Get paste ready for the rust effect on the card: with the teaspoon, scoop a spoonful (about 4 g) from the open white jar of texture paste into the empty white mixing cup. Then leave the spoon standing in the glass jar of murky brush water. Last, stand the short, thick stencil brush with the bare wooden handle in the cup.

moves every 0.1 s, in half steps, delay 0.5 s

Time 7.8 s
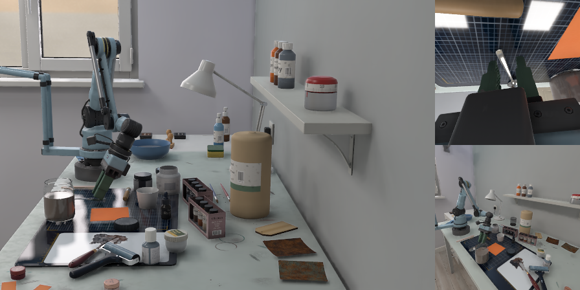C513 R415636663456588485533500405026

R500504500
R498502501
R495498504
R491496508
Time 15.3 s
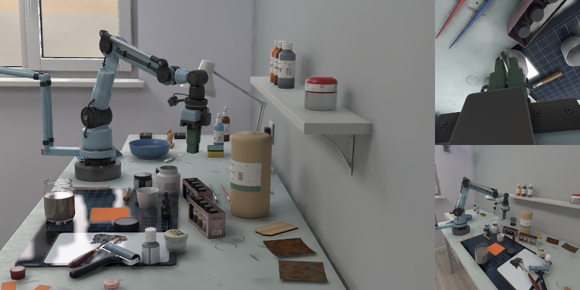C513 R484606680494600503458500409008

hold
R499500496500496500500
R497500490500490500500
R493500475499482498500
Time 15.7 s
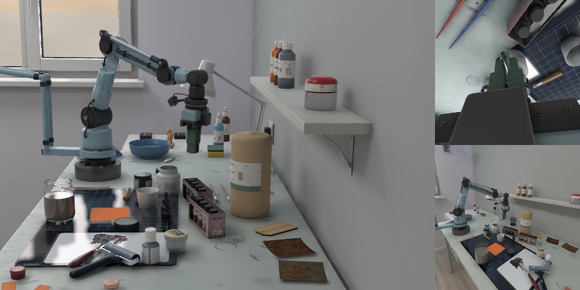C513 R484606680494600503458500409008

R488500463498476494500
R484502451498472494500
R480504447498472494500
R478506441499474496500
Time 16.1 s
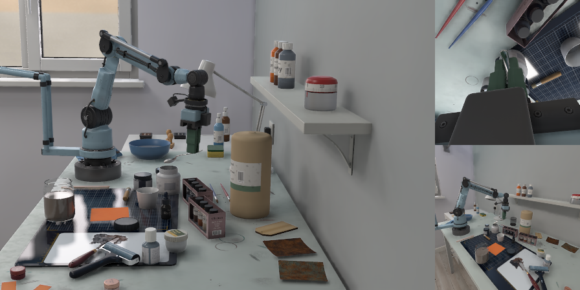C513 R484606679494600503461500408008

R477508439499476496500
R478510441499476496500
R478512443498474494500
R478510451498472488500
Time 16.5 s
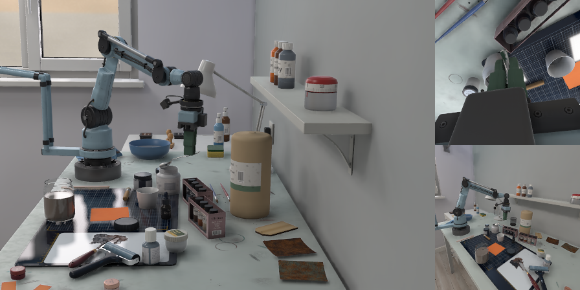C513 R481606670497600501478500402008

R477506459499474480500
R476492476501482466500
R472478487502490452500
R467470493503496443500
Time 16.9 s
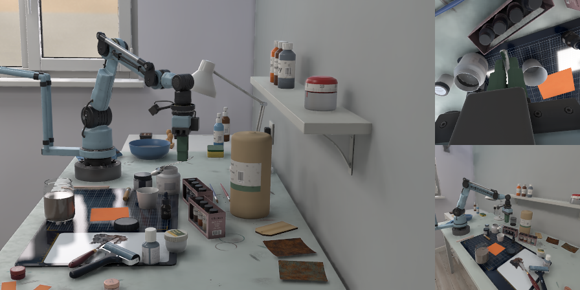C513 R477608658501600500495500400008

R463468496507498441500
R459470497507500438500
R456474497507500438500
R453480496505500439500
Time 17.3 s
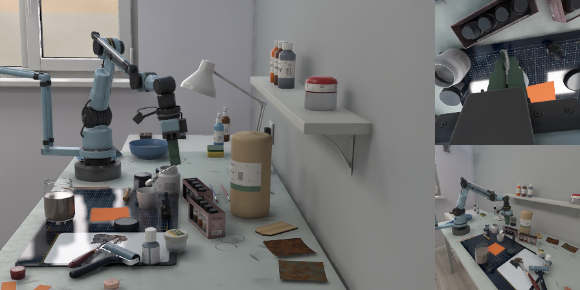C513 R472607653523597502509500400008

R452484495507500438500
R449490494506500437500
R449494494506500437500
R451500496507498438500
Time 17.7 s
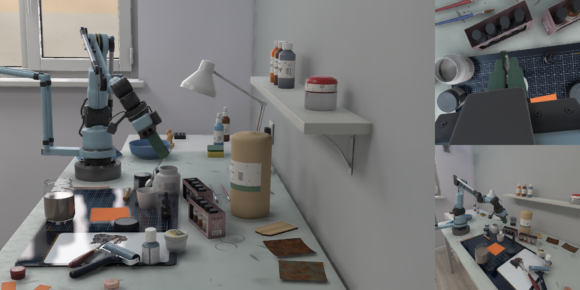C513 R464601652561579506509500400008

R449506494507498438500
R453510496507500441500
R459514497506500447500
R470512498504500463500
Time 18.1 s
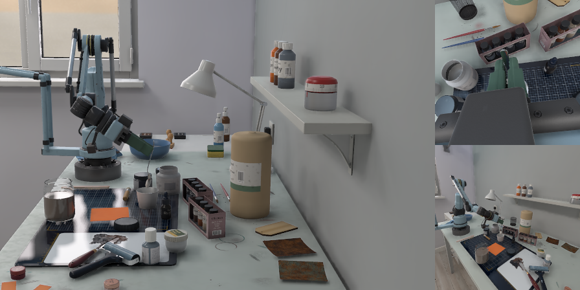C513 R454599651588546508509500400008

R482508499501498479500
R493502501501498492500
hold
hold
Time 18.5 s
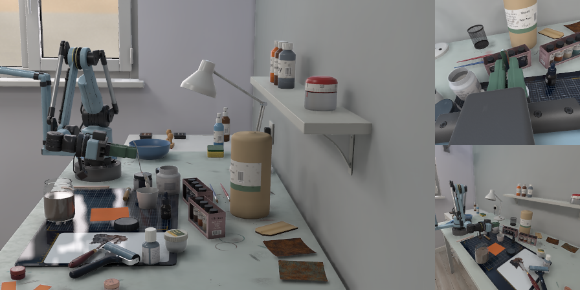C513 R444601650599507509509500400008

hold
hold
hold
hold
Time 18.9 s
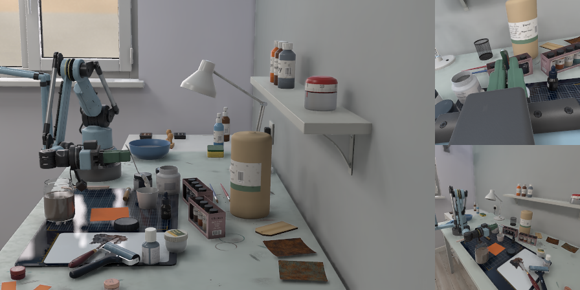C513 R442602650599497510510500400008

hold
hold
hold
hold
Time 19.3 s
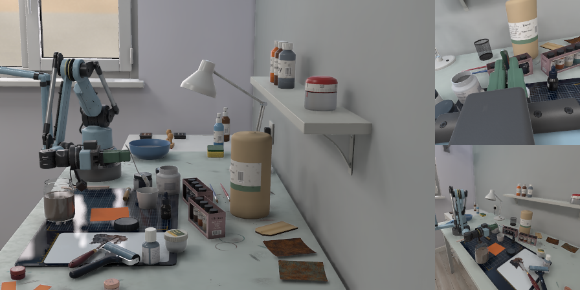C513 R442602650599497510510500400008

hold
hold
hold
hold
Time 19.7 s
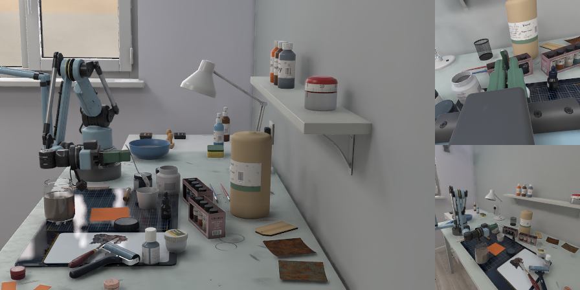C513 R442602650599497510510500400008

hold
hold
hold
hold
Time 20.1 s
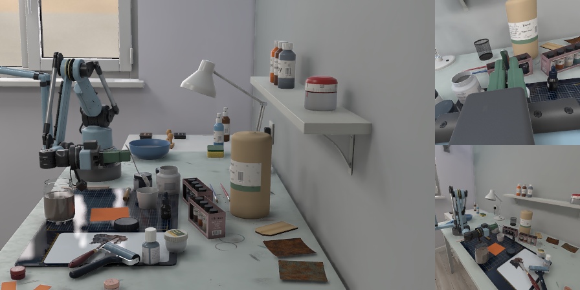C513 R442602650599497510510500400008

hold
R499496498
R497488497500500503500
R489474493499500511500
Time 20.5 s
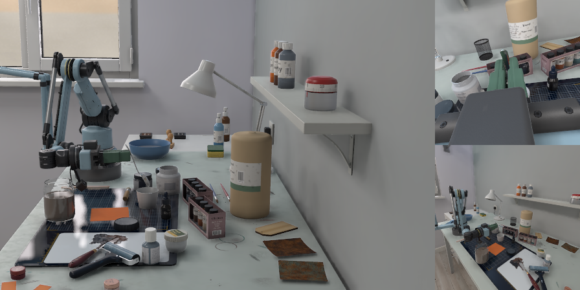C513 R442602650599497510510500400008

R479460486498500520500
R463456476497500528500
R451458468496500534500
R440464461496502534500
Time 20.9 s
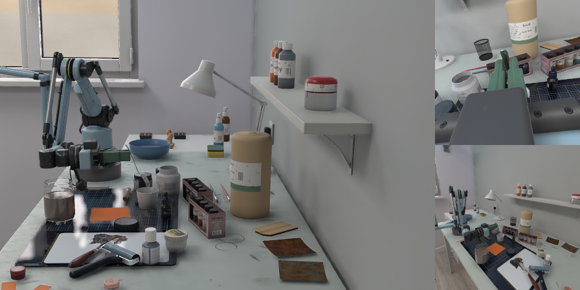C513 R441601649599497510510500400008

R436470459498502532500
R435476457497500531500
R436482459497500531500
R433486459497500531500
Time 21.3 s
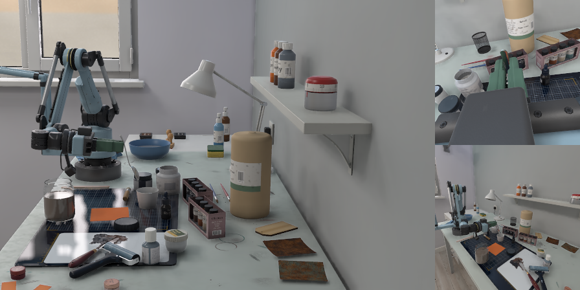C513 R435593645598516510510500400008

R432488457497502531500
R436492459497500531500
R439498462496500534500
R448514467496500534500
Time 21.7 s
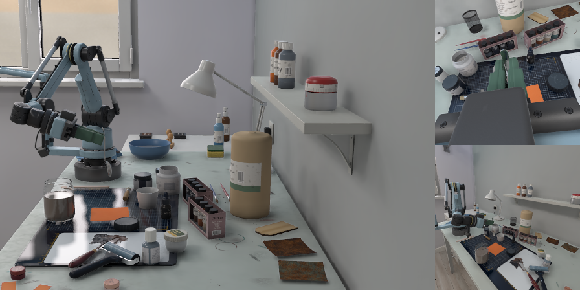C513 R422588637592538509510500400008

R460530476498500532500
R477554485497500525500
R489572493498500517500
R496580498498502510500
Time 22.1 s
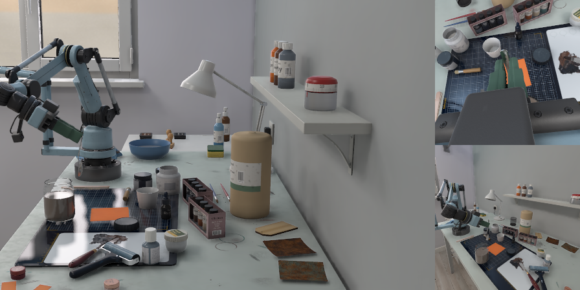C513 R409586629582557508510500400008

R497578500499500508500
R497568500499500506500
R497560500
R497544500500500503500
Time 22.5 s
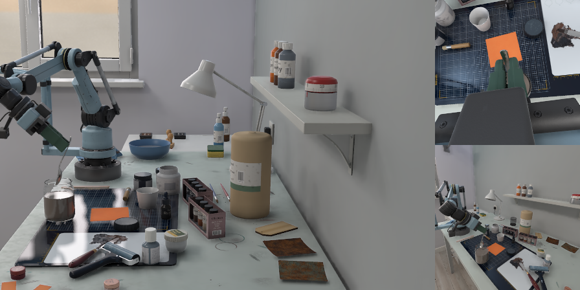C513 R403596625570571507510500400008

R497530500
R500516500
R500508500500500500511
R500502500
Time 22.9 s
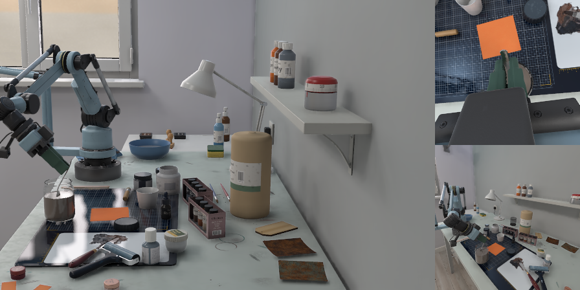C513 R402610625567574506509500400008

hold
hold
hold
hold
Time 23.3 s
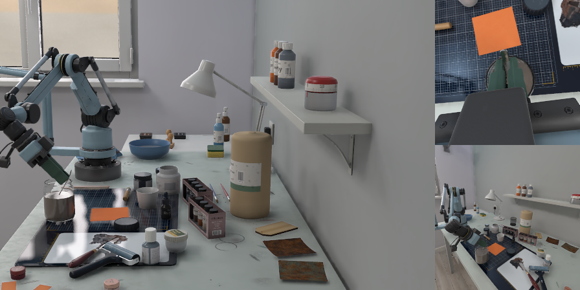C513 R402614625567574506510500400008

hold
hold
R497496500
R494488499
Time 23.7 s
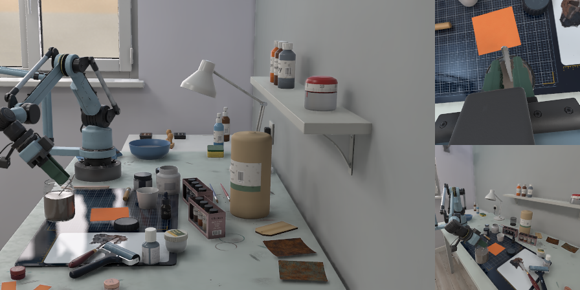C513 R402614625567574506510500400019

R487472500
R482458499500498500511
R483452504498490501500
R492456512495480504500
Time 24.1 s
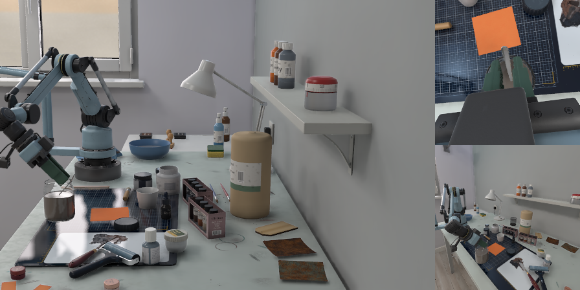C513 R402614625567574506510500400019

R510470525492464506500
R530484537491452508500
R546498551490444510500
R553508560490442510500
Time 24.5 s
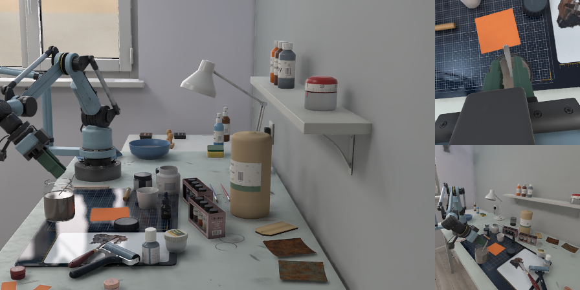C513 R399607625566574508512500401019

R559516568489442509500
R563522572489442509500
R567530574489442509500
R567536574489442509500
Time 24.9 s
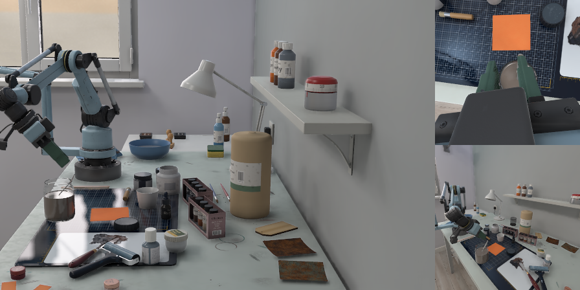C513 R404603632558579522541495409030

R566542573489442509500
R561546569489442512500
R554552561490444510500
R549554555489444509500
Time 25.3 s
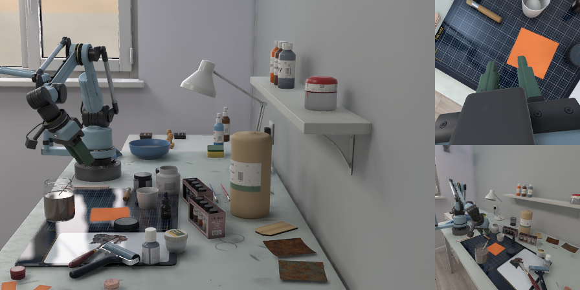C513 R416607646540584536574493433030

R538552544491446508500
R530548535491452508500
R516536520494466505500
R509520511495480504500
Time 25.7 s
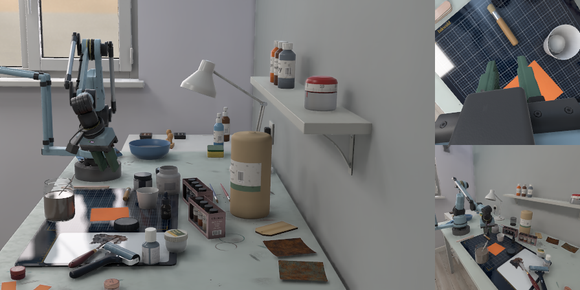C513 R429616660518589541595495469030

R503508503
hold
hold
hold
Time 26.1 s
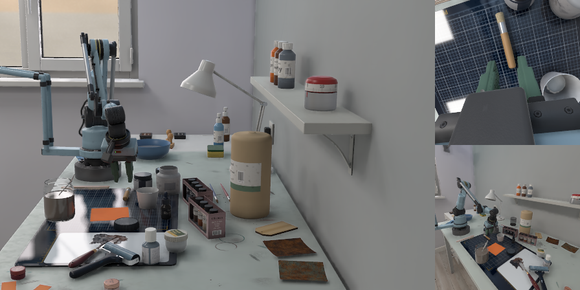C513 R435626668500592538600499501030

R500508500
R500520503
R499536506
R501546507
